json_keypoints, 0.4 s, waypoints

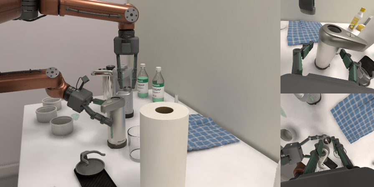R 641 -429 239, -1 0 -100, 22 -98 -1, 35. L 565 -393 123, 0 -91 -41, -100 0 0, 103. Camera -337 -697 531, 93 20 -32, 21 -98 -1
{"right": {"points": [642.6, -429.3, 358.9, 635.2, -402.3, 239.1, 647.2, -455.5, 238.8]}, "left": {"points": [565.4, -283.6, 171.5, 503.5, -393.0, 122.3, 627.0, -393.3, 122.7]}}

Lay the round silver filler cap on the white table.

{"right": {"points": [681.4, -442.9, 276.2, 684.4, -417.6, 156.2, 678.5, -468.4, 156.3]}, "left": {"points": [565.8, -218.1, 200.4, 503.8, -327.4, 151.2, 627.2, -327.8, 151.2]}}
